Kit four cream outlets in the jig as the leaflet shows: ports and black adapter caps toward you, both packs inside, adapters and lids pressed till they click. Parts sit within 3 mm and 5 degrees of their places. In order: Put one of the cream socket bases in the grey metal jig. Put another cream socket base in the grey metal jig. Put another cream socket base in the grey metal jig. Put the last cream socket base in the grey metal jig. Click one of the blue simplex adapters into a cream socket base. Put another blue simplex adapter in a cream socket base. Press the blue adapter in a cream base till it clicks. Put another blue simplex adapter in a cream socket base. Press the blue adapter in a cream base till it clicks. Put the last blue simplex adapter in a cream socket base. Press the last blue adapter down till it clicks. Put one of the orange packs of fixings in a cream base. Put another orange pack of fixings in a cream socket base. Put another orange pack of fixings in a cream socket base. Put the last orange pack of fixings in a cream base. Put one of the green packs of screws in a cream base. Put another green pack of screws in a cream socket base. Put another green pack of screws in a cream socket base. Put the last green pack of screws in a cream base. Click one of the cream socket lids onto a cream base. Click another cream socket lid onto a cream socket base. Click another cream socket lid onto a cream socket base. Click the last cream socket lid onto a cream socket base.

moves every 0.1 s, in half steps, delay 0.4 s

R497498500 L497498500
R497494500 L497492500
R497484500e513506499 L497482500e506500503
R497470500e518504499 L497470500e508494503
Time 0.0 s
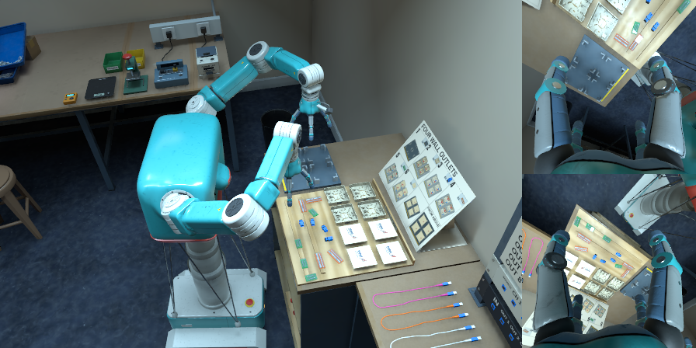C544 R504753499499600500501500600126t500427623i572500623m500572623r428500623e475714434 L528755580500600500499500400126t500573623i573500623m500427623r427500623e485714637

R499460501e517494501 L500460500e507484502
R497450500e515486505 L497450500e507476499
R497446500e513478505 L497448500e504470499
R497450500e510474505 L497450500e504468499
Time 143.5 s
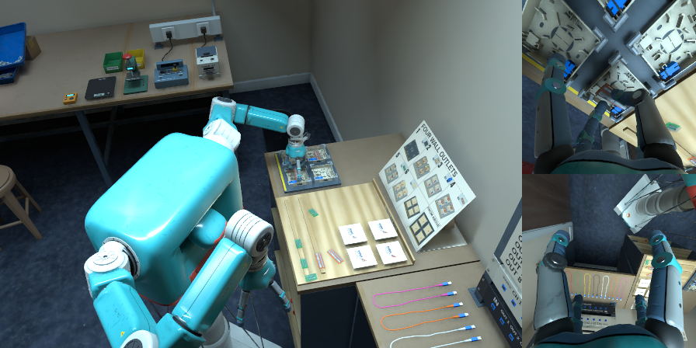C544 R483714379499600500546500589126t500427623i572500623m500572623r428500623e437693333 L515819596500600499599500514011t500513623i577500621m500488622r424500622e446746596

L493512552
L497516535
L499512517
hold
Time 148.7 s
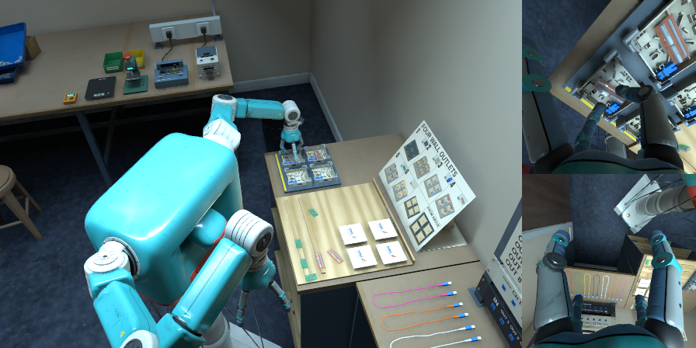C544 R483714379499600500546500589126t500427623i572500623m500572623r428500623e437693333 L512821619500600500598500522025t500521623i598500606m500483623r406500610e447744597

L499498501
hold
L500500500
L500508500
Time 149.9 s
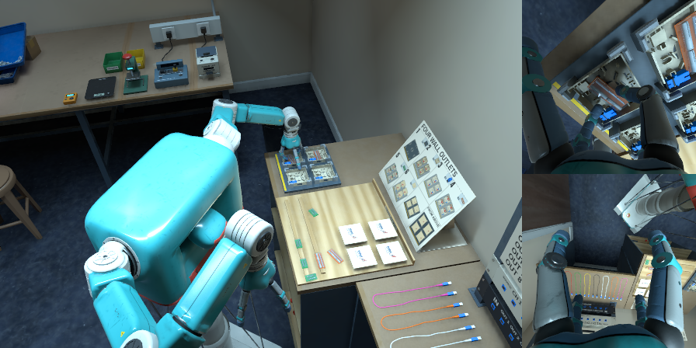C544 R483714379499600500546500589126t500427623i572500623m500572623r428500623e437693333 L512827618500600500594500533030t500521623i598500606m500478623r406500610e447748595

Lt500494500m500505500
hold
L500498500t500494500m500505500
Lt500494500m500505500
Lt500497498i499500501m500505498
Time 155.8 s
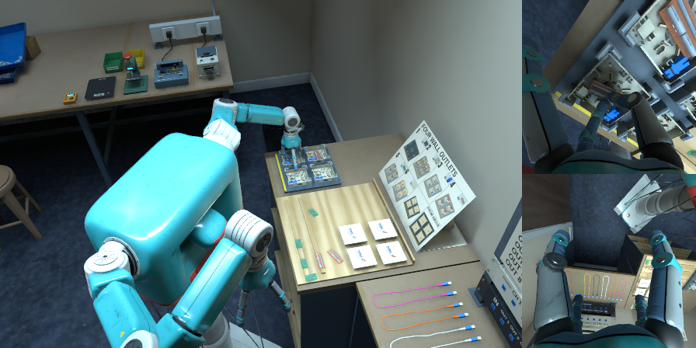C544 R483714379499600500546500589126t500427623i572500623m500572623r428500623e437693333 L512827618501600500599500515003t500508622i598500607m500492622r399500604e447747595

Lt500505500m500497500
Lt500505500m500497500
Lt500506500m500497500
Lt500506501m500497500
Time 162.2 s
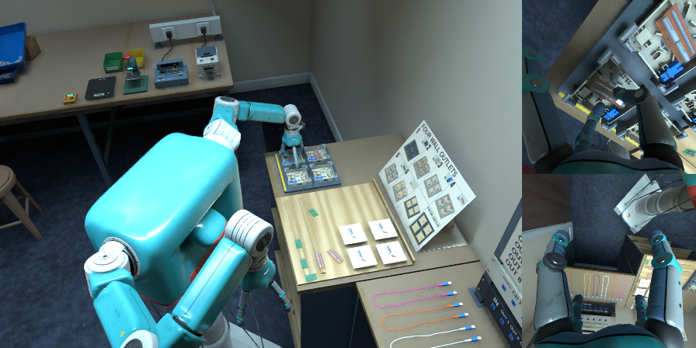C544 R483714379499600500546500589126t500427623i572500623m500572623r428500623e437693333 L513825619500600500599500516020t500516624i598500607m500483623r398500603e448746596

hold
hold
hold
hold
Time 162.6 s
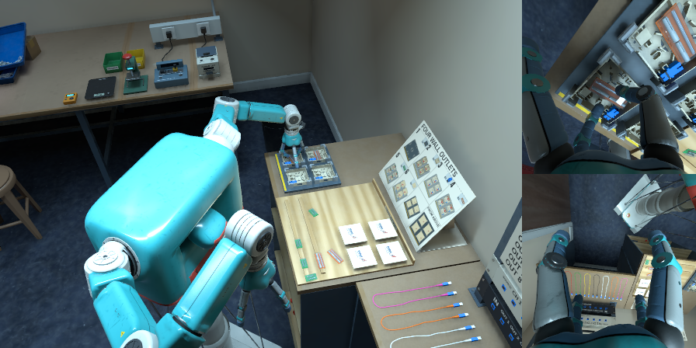C544 R483714379499600500546500589126t500427623i572500623m500572623r428500623e437693333 L513825619500600500599500516029t500521624i598500607m500479623r399500603e448746596

L497498497500478500500
L497500494500462500500
L499508496500472500500
L500514497e502518493
L500514500
L499508501
L496504498
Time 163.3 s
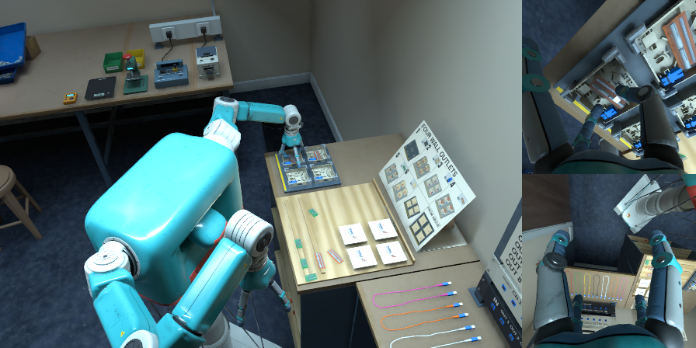C544 R483714379499600500546500589126t500427623i572500623m500572623r428500623e437693333 L513825618500600500595500532029t500521624i598500607m500479623r398500603e448747596

L493500498
L492500497m500498501
L492498497
L490498498m500497502
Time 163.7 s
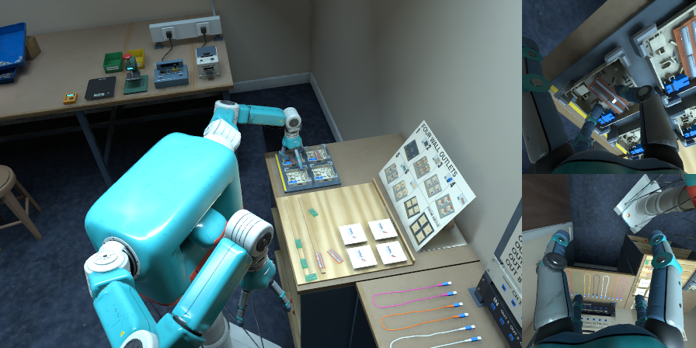C544 R483714379499600500546500589126t500427623i572500623m500572623r428500623e437693333 L513828618500600500594500534029t500521624i598500607m500479623r398500603e448749595

L490500498m500496502
Lm500496502
Lm500494502
L504500502
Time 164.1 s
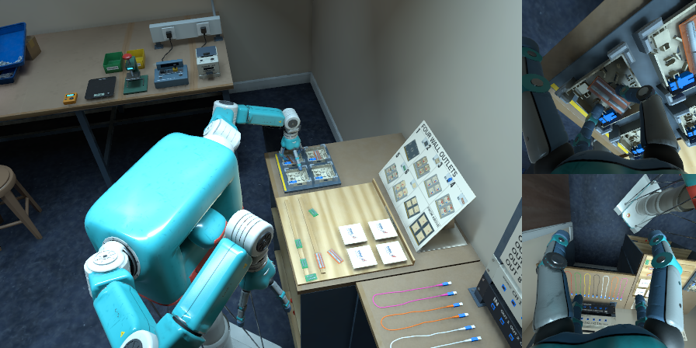C544 R483714379499600500546500589126t500427623i572500623m500572623r428500623e437693333 L511828618500600500594500534028t500521624i598500607m500480623r398500603e447749595

L506500503
Lm500494502
L501502501m500496501
hold
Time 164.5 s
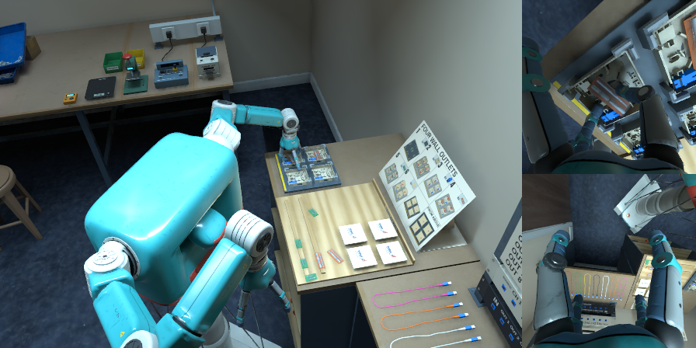C544 R483714379499600500546500589126t500427623i572500623m500572623r428500623e437693333 L510828617500600500594500534028t500521624i598500607m500480623r398500603e446748595

hold
L500502494m500498501
L502500490500502500500
hold
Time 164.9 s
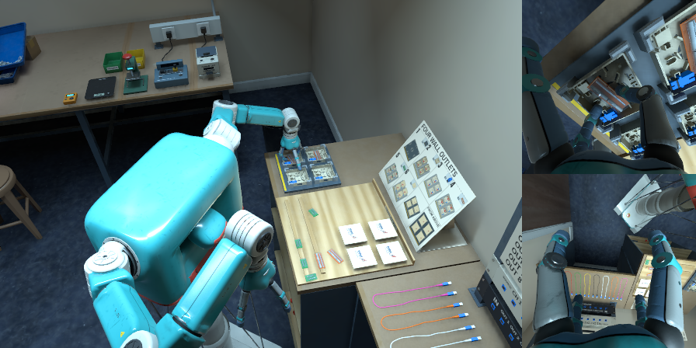C544 R483714379499600500546500589126t500427623i572500623m500572623r428500623e437693333 L511828618500600500594500534032t500521624i598500607m500476624r398500603e447748595

L501500499
L500500500
hold
hold
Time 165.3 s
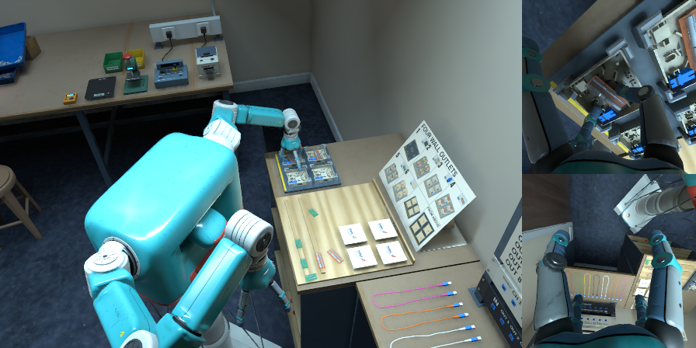C544 R483714379499600500546500589126t500427623i572500623m500572623r428500623e437693333 L511828617500600500594500533032t500521624i598500607m500475624r398500603e447748595

Lt500494500m500503501
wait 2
Lt500495499m500502500
Lt500493498
Lt500492497m500502500
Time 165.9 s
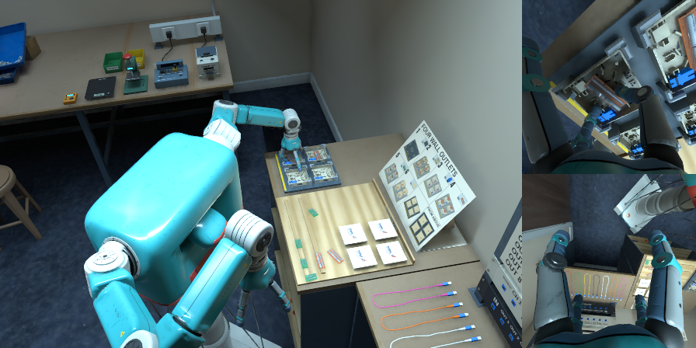C544 R483714379499600500546500589126t500427623i572500623m500572623r428500623e437693333 L512829617500600500594500533028t500518624i598500607m500477625r398500603e447749595

Lt500491495
Lm500502500
hold
Lt500494496m500502500
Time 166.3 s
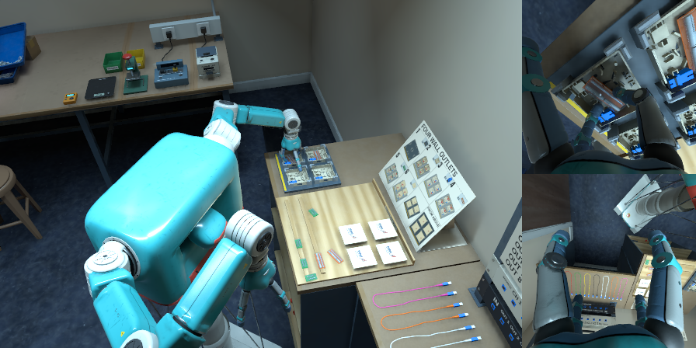C544 R483714379499600500546500589126t500427623i572500623m500572623r428500623e437693333 L512829617500600500594500533024t500516624i598500607m500478625r398500603e447749595

Lt500495497
Lt500495498
Lt500496499m500502500
L494496500t500496500
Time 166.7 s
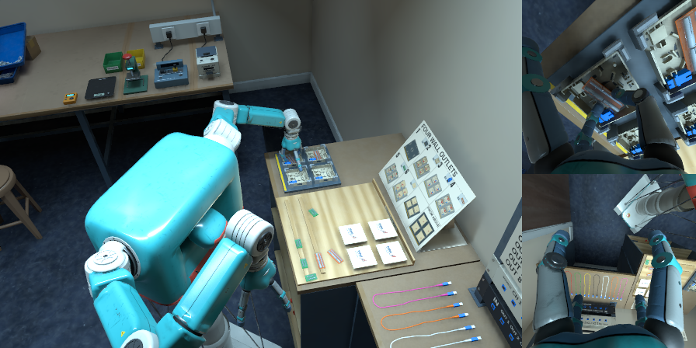C544 R483714379499600500546500589126t500427623i572500623m500572623r428500623e437693333 L512829617500600500594500533021t500514623i598500607m500480625r398500603e447749595

L494490500m500502500
L496484498m500502500
L496480498
L497486500t500495497
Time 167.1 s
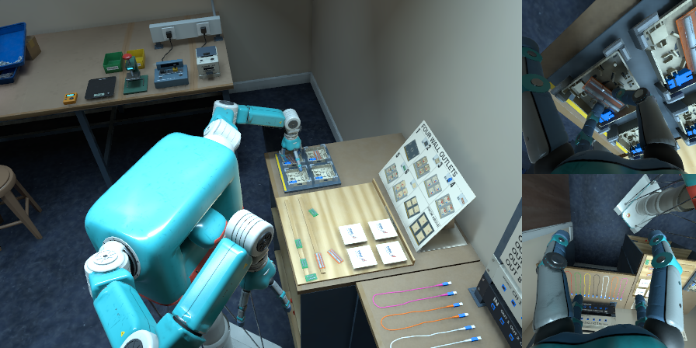C544 R483714379499600500546500589126t500427623i572500623m500572623r428500623e437693333 L512829617500600500594500533021t500515623i598500607m500481626r398500603e447749595

Lt500496497m500501500
Lt500498497
Lt500501498
Lt500503500
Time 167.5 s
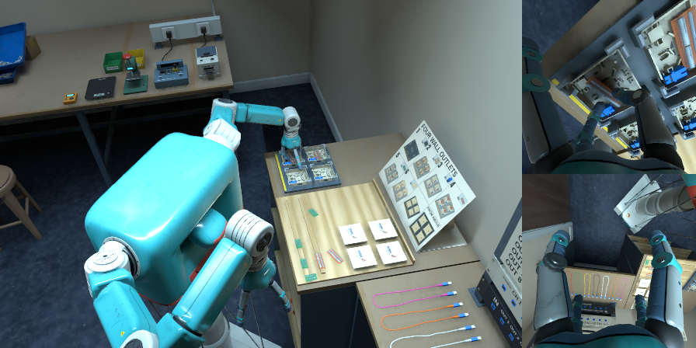C544 R483714379499600500546500589126t500427623i572500623m500572623r428500623e437693333 L512825616500600500594500533018t500514623i598500607m500482626r398500603e446747595

Lt500505502
Lt500503502
Lt500501502
Lt500499501
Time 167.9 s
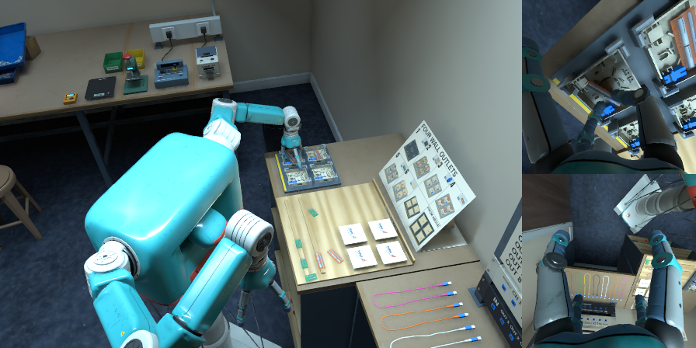C544 R483714379499600500546500589126t500427623i572500623m500572623r428500623e437693333 L512826617500600500594500533017t500513621i598500607m500483626r398500603e446747595

Lt500498500
Lt500505500m500497500
Lt500505500
Lt500505500
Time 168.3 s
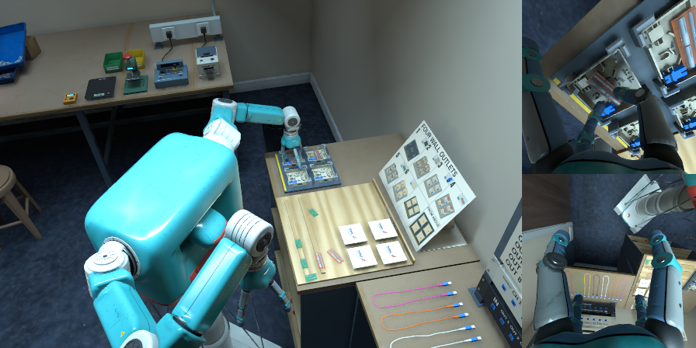C544 R483714379499600500546500589126t500427623i572500623m500572623r428500623e437693333 L511826617500600500594500533020t500516624i598500607m500483626r398500603e446747595

Lm500497500
Lm500497500
Lm500497500
Lm500497500
hold
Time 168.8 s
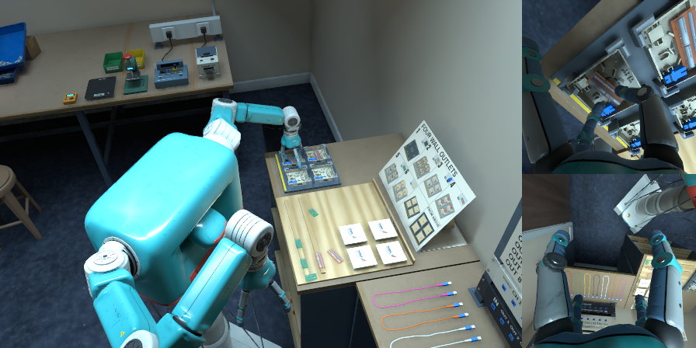C544 R483714379499600500546500589126t500427623i572500623m500572623r428500623e437693333 L512826617500600500594500533028t500521623i598500607m500480626r398500603e446747595

Lm500498499
Lm500499499
Lm500500499
Lm500502499
Lm500502499
L499498501500500503500
L500500508495500515500m500501499
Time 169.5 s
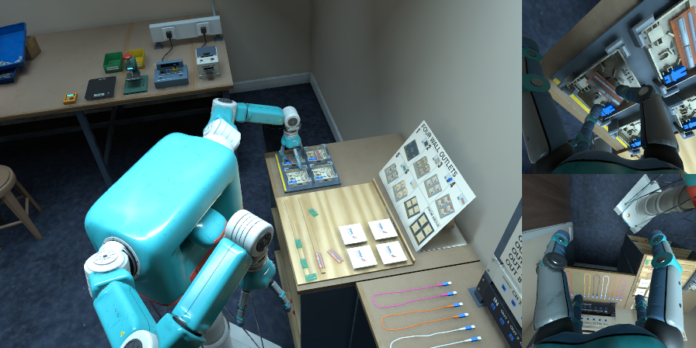C544 R483714379499600500546500589126t500427623i572500623m500572623r428500623e437693333 L512826617500600500594500533031t500521623i598500607m500477624r398500603e446747595

L502502514490500525500
L504506510492500518500
L500510503
L496508501
L497504500
L500502500
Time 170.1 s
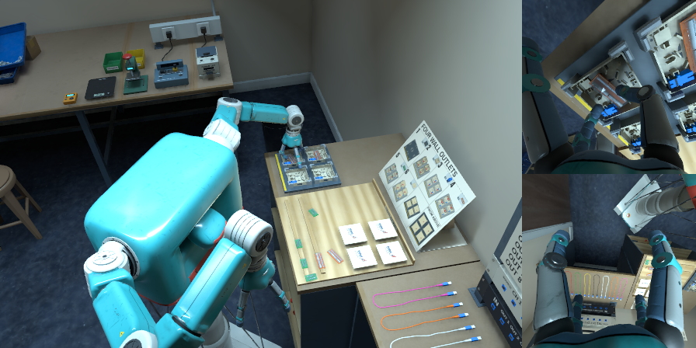C544 R483714379499600500546500589126t500427623i572500623m500572623r428500623e437693333 L512826618488599496594512533029t500522623i598500607m500479623r398500603e455747596

hold
hold
hold
Lt500495500m500503500
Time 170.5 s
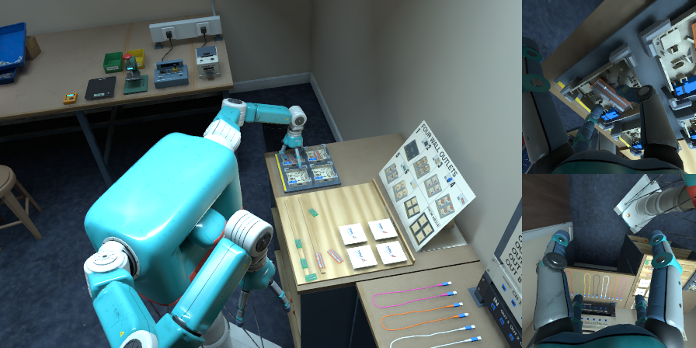C544 R483714379499600500546500589126t500427623i572500623m500572623r428500623e437693333 L511828619487599495593514533029t500522623i598500607m500479623r398500603e456748595

hold
Lt500494500
Lt500497500m500503501
Lm500503500
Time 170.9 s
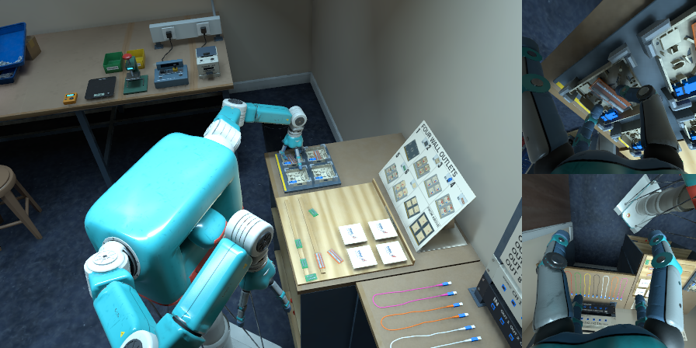C544 R483714379499600500546500589126t500427623i572500623m500572623r428500623e437693333 L511828619487599495593514533029t500521623i598500607m500479623r398500603e456748595

Lt500497499m500504500
Lt500496498m500504499
Lt500495497m500505499
Lt500494497
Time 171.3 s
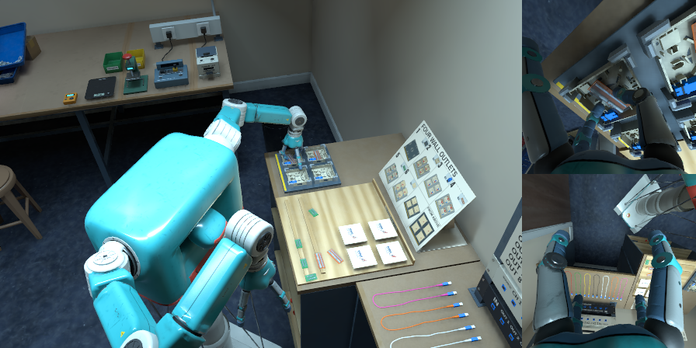C544 R483714379499600500546500589126t500427623i572500623m500572623r428500623e437693333 L511828619487599495593514533021t500516624i598500607m500482624r398500603e456748595

Lm500506498
Lm500507497
hold
hold
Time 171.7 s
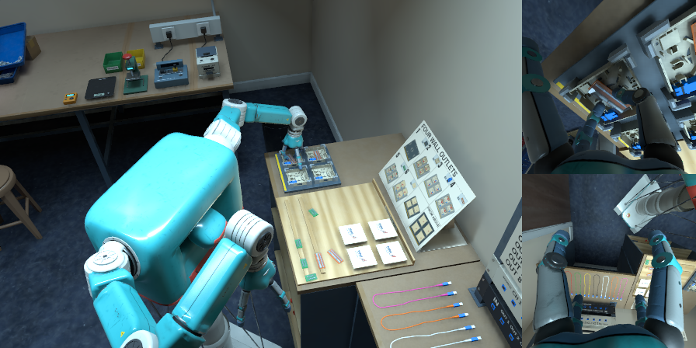C544 R483714379499600500546500589126t500427623i572500623m500572623r428500623e437693333 L512828619487599495593514533019t500515623i598500607m500483624r398500603e456748595

L503498500
L507498502
L508500503500502500500t500501501m500500501
L508500503500504500500t500502502m500501500
L508500500500506500500t500504502m500502499
